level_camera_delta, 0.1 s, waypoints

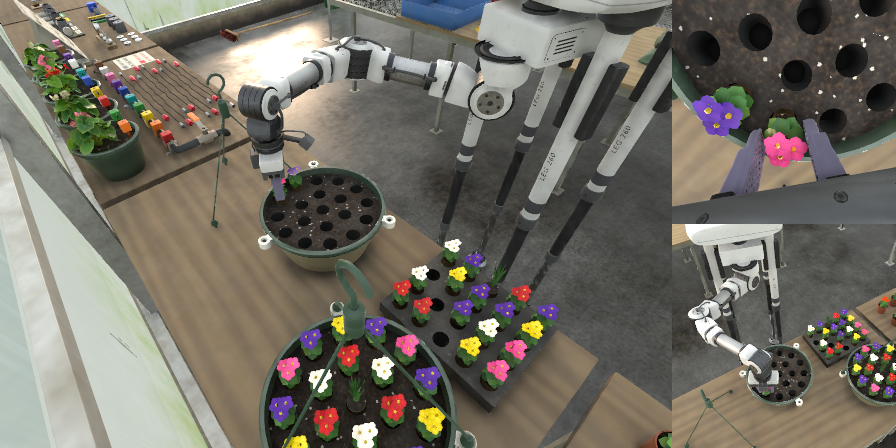R -164 558 645, 1 100 0, 14 0 -99, 39. Base. Camera 1557, -4 73 68, 100 5 0

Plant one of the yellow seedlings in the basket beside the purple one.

R501486499501500501500 B499500500
